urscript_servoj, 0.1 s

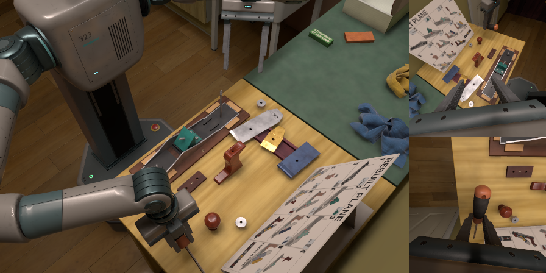R joints 97 41 -95 101 -91 81 -110, 654 -207 82, 16 6 -99, 15 98 8, 29. L joints 75 52 -33 136 -81 100 29, 469 199 254, 34 -42 -84, -79 -61 -1, 80. Torso joints 641. Base. Camera 906 -346 959, -41 37 -83, 70 71 -3
servoj([1.6905, 0.7191, -1.6564, 1.7660, -1.5936, 1.4153, -1.9281]) # right
rq_move(198) # right
servoj([1.3074, 0.9059, -0.5771, 2.3753, -1.4052, 1.7398, 0.5033]) # left
rq_move(96) # left
set_torso([0.641])
set_base([0.000, 0.000, 0.0000])

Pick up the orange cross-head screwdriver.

servoj([1.7223, 0.6997, -1.6248, 1.8000, -1.4184, 1.5002, -1.7619]) # right
rq_move(255) # right
servoj([1.4686, 0.7716, -0.7038, 2.3815, -1.4442, 1.7343, 0.7327]) # left
rq_move(120) # left
set_base([0.000, 0.000, -0.0002])
